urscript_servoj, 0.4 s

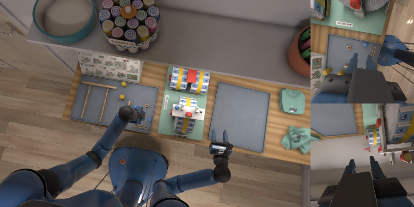R joints 59 -7 134 47 -86 132, 411 -448 303, 87 -2 -50, -3 100 -8, 46. L joints -29 7 113 10 -105 -57, 441 -26 182, 14 -26 -95, -99 -2 -14, 29. Torso joints 837. Base. Camera 278 -134 1312, 22 4 -98, 18 -98 0
servoj([1.0299, -0.1308, 2.3348, 0.8277, -1.4954, 2.2991]) # right
rq_move(131) # right
servoj([-0.5067, 0.1309, 1.9693, 0.1678, -1.8367, -1.0004]) # left
rq_move(176) # left
set_torso([0.837])
set_base([0.000, 0.000, 0.0000])

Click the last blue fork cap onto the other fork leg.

servoj([1.0295, -0.1303, 2.3330, 0.8272, -1.4944, 2.2986]) # right
servoj([-0.4718, 0.0913, 1.8137, 0.0532, -1.8260, -1.0797]) # left
set_base([0.000, 0.000, 0.0002])
